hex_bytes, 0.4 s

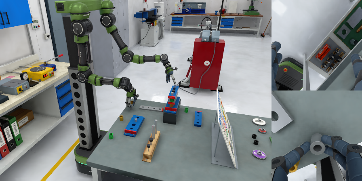R -45 859 1509, 0 100 0, -67 0 -74, 19, tips 0 -19 146, 12 16 147, -12 18 147. L 327 780 1787, 21 97 -10, 30 -17 -94, 126, tips 0 75 145, 12 -74 147, -12 -74 147. Base. Camera 1760, -1 43 90, 100 1 0

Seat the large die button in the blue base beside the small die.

8067FF74C800800800FBD80084D7E08007B17E28007B37EA800800800800800800000800800800800800800800800800800800800
